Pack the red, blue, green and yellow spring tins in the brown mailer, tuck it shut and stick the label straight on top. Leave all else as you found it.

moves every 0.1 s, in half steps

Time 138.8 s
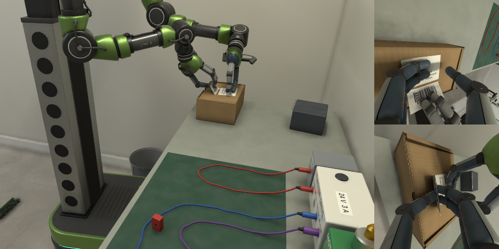C527 R525600531574567507566430475000t500494643i512505645m488506645e414556495 L541600523489587452474451417028t500526646i512480645m488480645e471545591

Rt500501500i500499500m500499500 Li500489504m500489504
Rt500498500i500501500m500501500 Li500488504m500488504
Rt500497500i500502500m500503500 Li500487504m500488504
Rt500496500i500503499m500504499 Lm500487504
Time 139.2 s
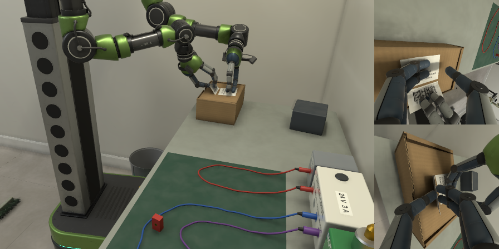C527 R525600531574567507566429475000t500492643i512507646m488508646e414556495 L541600523489587452474451417030t500526646i512479646m488479646e471545591

Ri500504500 Li500486504m500486504
Rt500497500i500503500 Lm500486504
Li500485504m500485504
R501498502t500498500 Li500485503
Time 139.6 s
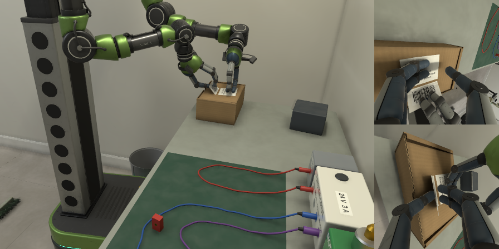C527 R525600531574567507566429475005t500489643i512510646m488512645e414556495 L541600523489587452474451417030t500526646i512478646m488478646e471545591

R497496503 Li500484503m500484503
R495496504
R493496505 Li500483503m500483503
R491494505 Lm500483503
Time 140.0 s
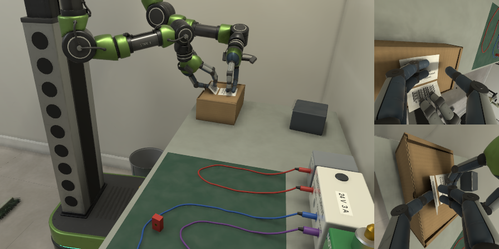C527 R524600532574567507566429475007t500487643i512511646m488512645e414556495 L541599523489587452474451417031t500526646i512477646m488477646e471545591

R491494505t500502499 Li500483503m500483503
R490492506 Li500482503m500482503
R490492506t500503499
R488492507t500504498 Lm500481503
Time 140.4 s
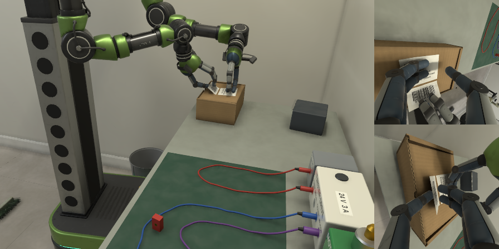C527 R524599532574567507566429475008t500486644i512511646m488512645e413556495 L541599523489587452474451417031t500526646i512477646m488477646e471545591

R486492508 Li500481503
R485494506t500505497 Lm500481503
R483494506499500498500
R483494506t500506497 Li500480503m500480503
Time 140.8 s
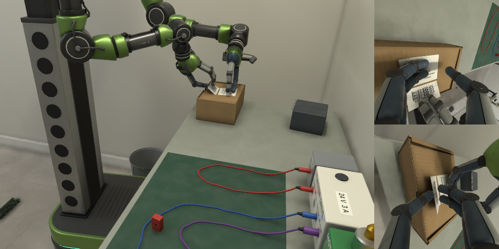C527 R523599532574567506566429475007t500487644i512511646m488512645e413556494 L541599523489587452474451417032t500526646i512477646m488477646e471545591

R483494506
R483492506t500506497
R483492506 Lm500479503
R481492507t500505496 Li500479503
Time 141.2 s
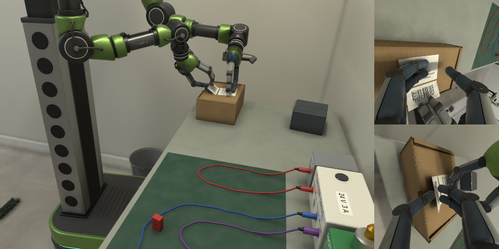C527 R522599533575566506565428475005t500489644i512511646m488512645e411556494 L541599522489587452474451417032t500526646i512476646m488476646e471545591

R481494507502500499500
R481498505499500496500t500497502i500503501m500501501 Lm500479503
R475502507498500494500t500493504m500502501 Li500479502
R466502511496500491500t500493504i500503500m500503501 Lm500479503
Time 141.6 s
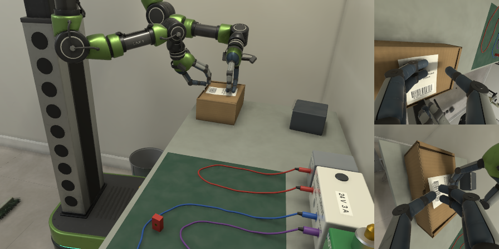C527 R518598534576565506564428476006t500490643i512512646m488513646e408556492 L541599522489587452474451417033t500526646i512475646m488476646e471544591

R460500513498500488500t500495502i500502500m500502501
R464500512498500488500i500502500
Rt500498501
Lm500479503
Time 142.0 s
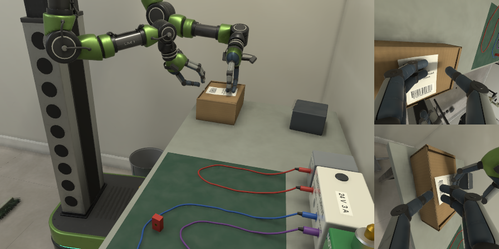C527 R512598536579561505560423477013t500485645i512515646m488515647e403555489 L541599522489587452474451417033t500526646i512475646m488475646e471544590

Lm500479503
hold
hold
hold
hold
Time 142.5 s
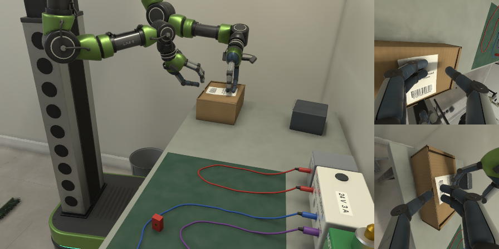C527 R512598536580560505560423477014t500484646i512515646m488515647e402555488 L541599522489587452474451417033t500526646i512475646m488475646e471544590

R504502499 Li500479503
hold
Lm500478503
hold
